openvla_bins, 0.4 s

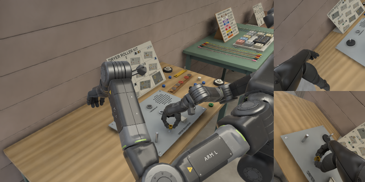R 163 167 1076, 0 84 54, -95 -16 25, 14, tips 15 31 124, 23 59 125, 6 60 126, -10 43 56, -22 42 51. L -103 70 784, 1 85 53, 58 42 -69, 96, tips 15 12 123, 21 -106 124, 4 -106 125, -13 -107 122, -28 -104 102. Base. Camera 774, -1 -85 -52

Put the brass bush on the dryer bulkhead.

128 129 128 128 128 128 2 128 128 128 128 128 128 128 128 128 128 128 128 128 128 128 128 128 128 128 128 128 255 128 128 128 128 128 128 128 128 128 128 128 128 128 128 128 128 128 128
